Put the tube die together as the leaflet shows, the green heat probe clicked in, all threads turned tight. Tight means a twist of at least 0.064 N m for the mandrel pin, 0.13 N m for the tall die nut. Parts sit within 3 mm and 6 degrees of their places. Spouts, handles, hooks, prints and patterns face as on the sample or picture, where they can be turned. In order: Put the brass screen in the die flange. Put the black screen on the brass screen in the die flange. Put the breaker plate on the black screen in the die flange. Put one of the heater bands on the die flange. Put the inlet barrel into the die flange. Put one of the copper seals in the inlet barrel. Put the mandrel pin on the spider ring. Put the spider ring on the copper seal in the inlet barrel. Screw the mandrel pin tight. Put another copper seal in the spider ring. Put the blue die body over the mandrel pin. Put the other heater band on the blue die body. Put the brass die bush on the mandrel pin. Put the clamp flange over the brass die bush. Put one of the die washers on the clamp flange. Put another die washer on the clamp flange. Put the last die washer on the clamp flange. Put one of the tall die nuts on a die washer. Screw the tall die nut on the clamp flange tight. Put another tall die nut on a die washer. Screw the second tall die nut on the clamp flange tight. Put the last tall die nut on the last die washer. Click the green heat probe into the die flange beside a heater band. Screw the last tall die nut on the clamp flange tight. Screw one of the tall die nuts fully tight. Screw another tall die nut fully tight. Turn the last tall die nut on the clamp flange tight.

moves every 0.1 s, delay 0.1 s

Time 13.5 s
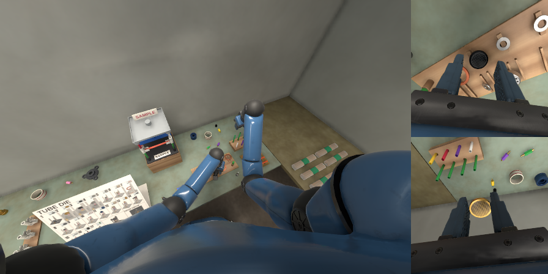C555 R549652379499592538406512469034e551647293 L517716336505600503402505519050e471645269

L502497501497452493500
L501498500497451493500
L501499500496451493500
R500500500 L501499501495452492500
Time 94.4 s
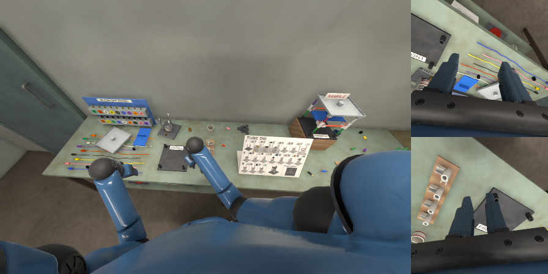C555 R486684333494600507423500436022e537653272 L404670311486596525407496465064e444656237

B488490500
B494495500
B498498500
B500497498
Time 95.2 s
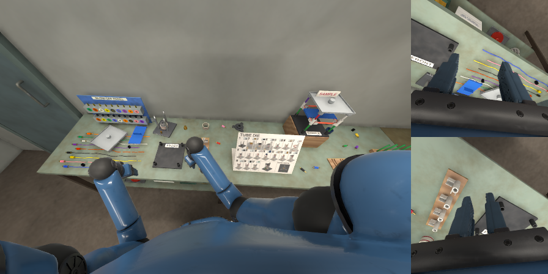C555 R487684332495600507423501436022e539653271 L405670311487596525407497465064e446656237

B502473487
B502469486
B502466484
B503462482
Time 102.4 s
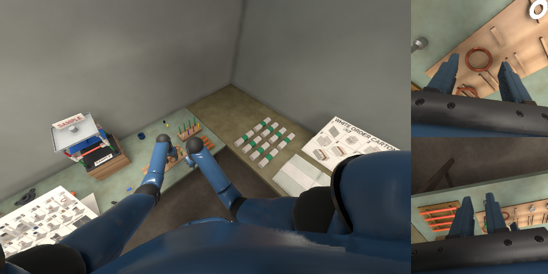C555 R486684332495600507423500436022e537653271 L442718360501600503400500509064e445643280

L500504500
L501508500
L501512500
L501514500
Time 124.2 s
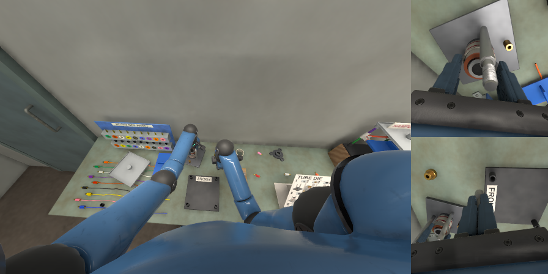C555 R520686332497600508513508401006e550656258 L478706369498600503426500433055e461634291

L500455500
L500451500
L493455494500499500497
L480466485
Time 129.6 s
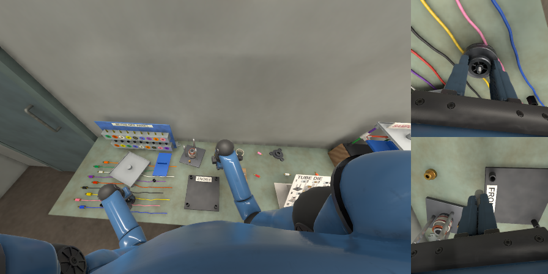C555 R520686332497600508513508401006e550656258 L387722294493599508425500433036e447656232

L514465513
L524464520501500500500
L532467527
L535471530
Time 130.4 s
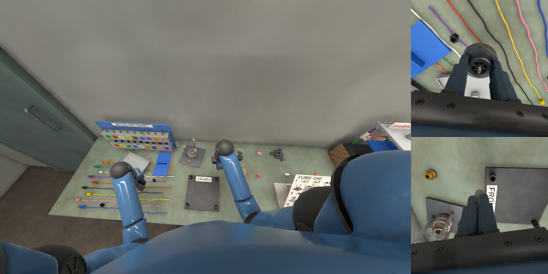C555 R520686332497600508513508401006e550656258 L409698313494599509426501433036e445656236

L539478533
L539478533501499499500
L539478533
L539479533
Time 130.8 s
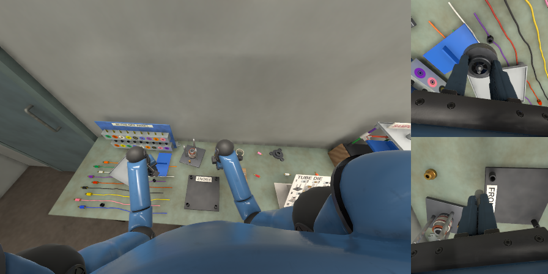C555 R520686332497600508513508401006e550656258 L426688327494599511426503433036e444655247

L539480533501499500500
L539480533
L539481532501499499500
L540483532
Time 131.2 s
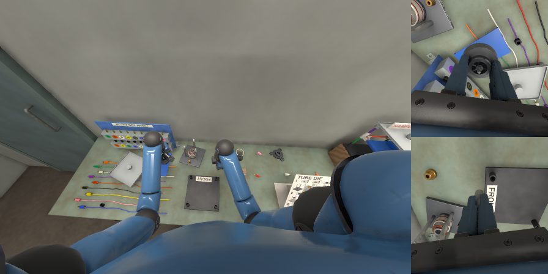C555 R520686332497600508513508401006e550656258 L443680342494599511427503432036e447652261

L541486533500499500500
L541491533499500500500
L541497532499501500500
L539504530499501500500
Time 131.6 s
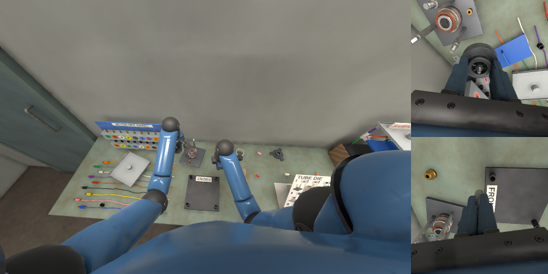C555 R520686332497600508513508401006e550656258 L460675357494599510428503431036e453645277

L535508527499502500500
L525507519499502500500
L515505511499501500500
L506502505
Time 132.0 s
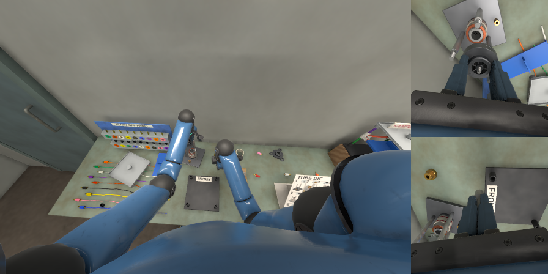C555 R519686332497600508513508401006e550656258 L475677368493599508426501432036e460636288

L501499501
hold
hold
hold
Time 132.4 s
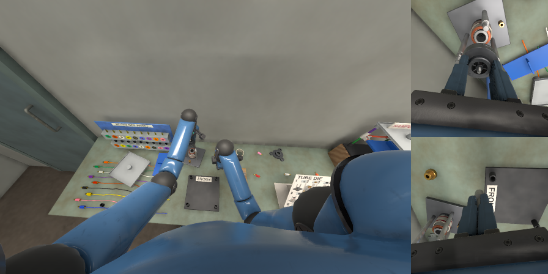C555 R520686332497600508513508401006e550656258 L477678370494600508426501433036e461635289

hold
hold
L500499499
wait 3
L501505499
L501513499
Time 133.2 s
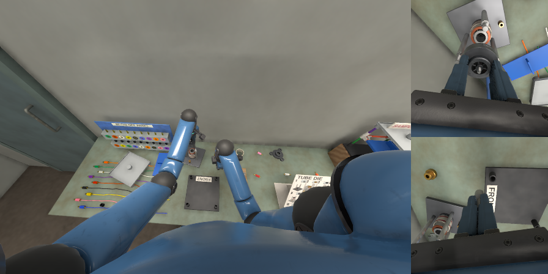C555 R520686332497600508513508401006e550656258 L477678370494600508426501433036e461635289

L501523499
L501531500
L500536499
L500535499
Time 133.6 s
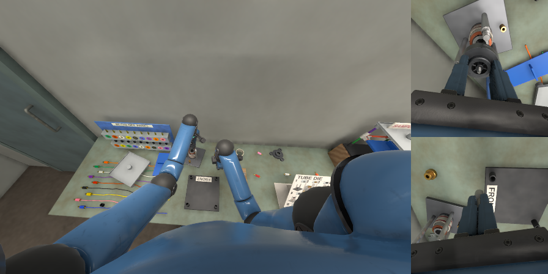C555 R520686332497600508513508401006e550656258 L477689370494600507426500433036e461636288

L500526500
L500517500
L500510500
L500507499
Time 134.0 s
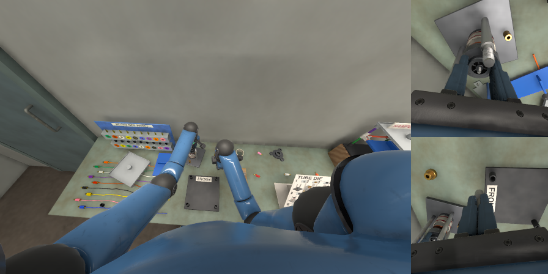C555 R520686332497600508513508401006e550656258 L477702370494600508426500433036e461636288

L500503499
hold
L500500500
hold
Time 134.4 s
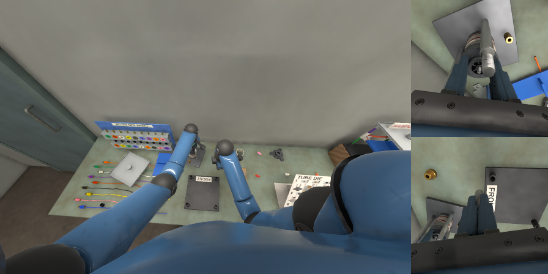C555 R520686332497600508513508401006e550656258 L477704370494599508426501433036e461636288

L500501500500500500510
L500501500500500500506
L500505500
hold
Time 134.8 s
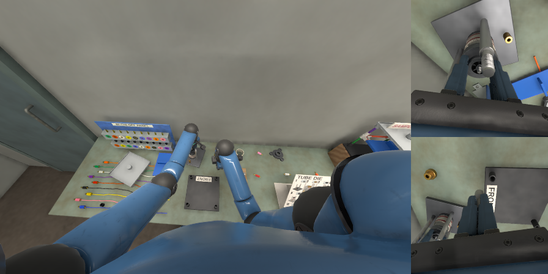C555 R520686332497600508513508401006e550656258 L477704370493600507426500433036e461635289

hold
L500500500500500500490
hold
L500496500500500500506
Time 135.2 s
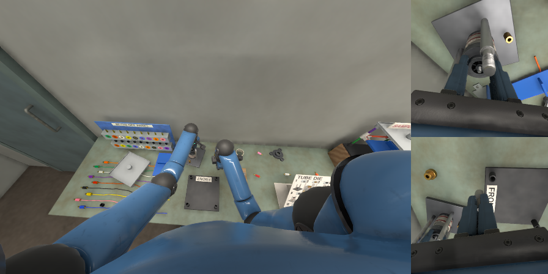C555 R520686332497600508513508401006e550656258 L477704370493600507426500433036e461635289

L500490500
L501478500
L501464499
L498454498502500500526
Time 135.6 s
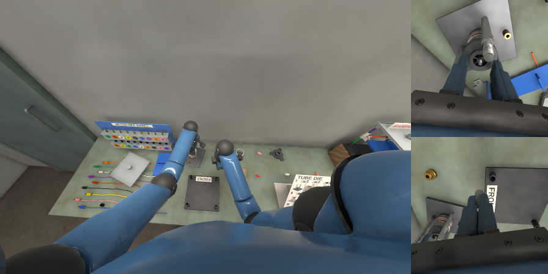C555 R520686332497600508513508401006e550656258 L477697370494600507426500433042e461636288

L495449497504500500500
R498498501500498500500 L490449494507500499500
R495496505501493500500 L484451490511500499500
R489492510503485499500 L479452487514501499500
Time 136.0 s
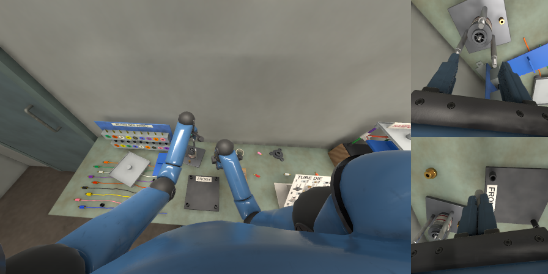C555 R519686332496600508516509402006e550656258 L474675368495598517426507433064e459639285

R481487517504475499500 L478452486516501499500
R473483524505466499500 L478452486516501499500
R468480530507459498500 L478452486516502500500
R465479534507456496500 L478452487516502500500
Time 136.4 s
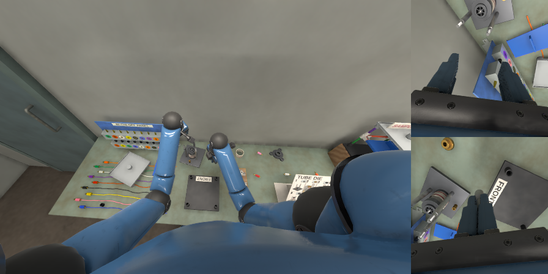C555 R510680341494599513555514418006e546655267 L465653362497592540425524438064e455645276

R465479535506456495500 L478452487516502500500
R464482534504457495500 L479451487516503500500
R464488533501457493500 L478451486516503501500
R464496532498458492500 L479452486515503501500
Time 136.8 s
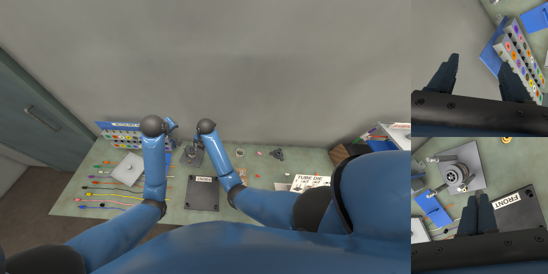C555 R494672356492599515595512471006e536650283 L456632356499579561423538449064e451648271

R464505531494459492500 L481455487514503501500
R468515526492464493500 L484462490512503502500
R478524519494475495500 L489473493509502502500
R488528511497485497500 L494484496505501501500
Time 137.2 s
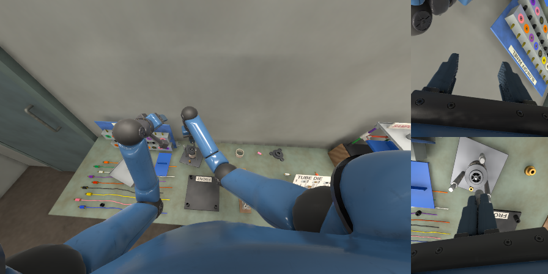C555 R479676368499600502596501527006e523638300 L448613350500565576420545461064e448647272

R496523504499493499500 L498493498502500500500
R500515500
R501507499
hold
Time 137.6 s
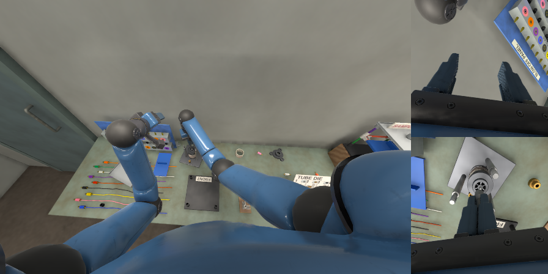C555 R477685370500600500593500536006e520634304 L447611350500563578419546463064e447647273

hold
hold
hold
R501504499500498500500
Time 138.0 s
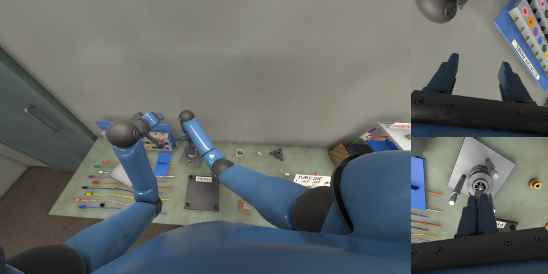C555 R477685370500600500593500536006e520634303 L447611350500563578419546463064e447647272

R501510499500497500500
R501514500
R501515500
R500513500
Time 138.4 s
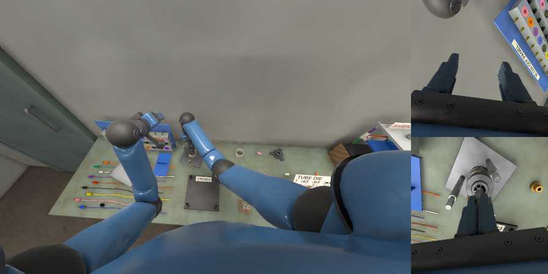C555 R477689370500600500592500539006e520635303 L447611350500563578419546463064e447647273

R500509500
R500504499
R500503499
hold
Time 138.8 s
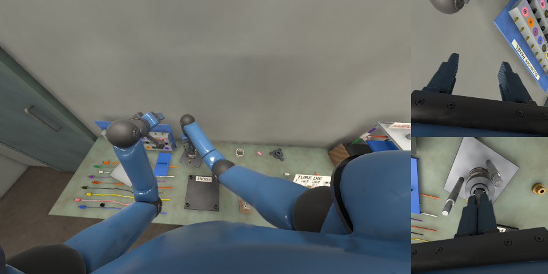C555 R477692371500600500592500538006e520635303 L447611350500563578419546463064e447647273

hold
R500500499
R500497499 L500500500
R500494500
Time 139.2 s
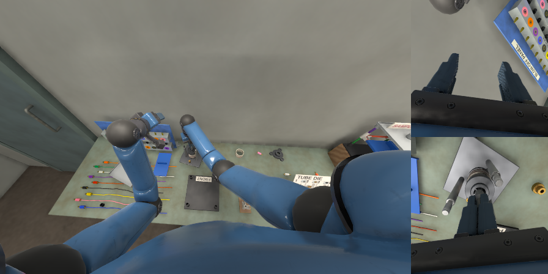C555 R477692370500600500592500538006e520635303 L447611350500563578419546463064e447647272

R500492500
hold
hold
hold
